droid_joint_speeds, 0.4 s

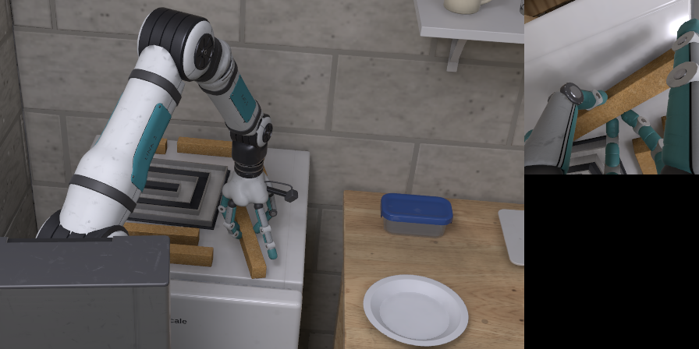R joints 31 43 99 0 38 -129, 535 -282 884, 0 0 -100, -14 99 0, 28, tips 0 -23 146, 106 -35 135, 12 18 145, -11 18 145, -106 -35 135. Torso joints 731. Base. Camera -958 -148 2016, 83 -9 -55, -8 -100 5

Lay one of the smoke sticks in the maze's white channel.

[-0.01, -0.16, 0.02, 0.00, 0.14, 0.03, 0.92, 0.000, 0.000, 0.000, -0.011, 0.003, 0.008, 0.002, -0.002, 0.001, -0.001, -0.005, 0.001, 0.011, 0.004, 0.009, 0.000, 0.000, 0.000, 0.000]
